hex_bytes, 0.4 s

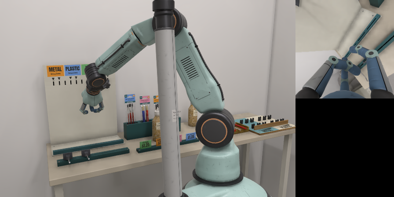R -275 278 1121, -28 70 66, 30 71 -63, 33, tips 0 28 102, 20 11 146, -20 11 147. Base. Camera 1410, 0 20 98, 100 1 0

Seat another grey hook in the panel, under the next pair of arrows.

699C8187A7F37DF843C47800800800800800800800800800800800800
